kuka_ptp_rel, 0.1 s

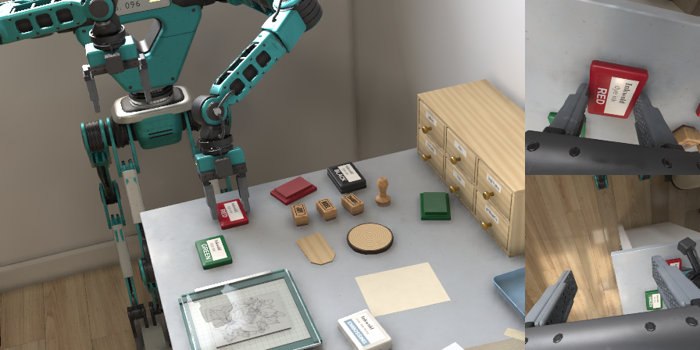R joints 106 31 -86 109 -73 97 -101, 384 -83 236, 0 0 -100, 0 100 0, 94. L joints 94 20 -117 88 73 -58 77, 540 80 18, 35 0 -94, 0 100 0, 57. Torso joints 119. Camera 1862 -111 957, -82 17 -54, 26 96 -10

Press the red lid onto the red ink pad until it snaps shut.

R: PTP_REL {A1 -0.15, A2 0.05, A3 -0.10, A4 0.14, A5 -0.18, A6 -0.16, A7 0.04}
L: PTP_REL {A1 0.27, A2 0.05, A3 -0.21, A4 0.12, A5 0.23, A6 0.28, A7 -0.49}
L: GRIP(40.0)
SET_torso({t1 1.6})
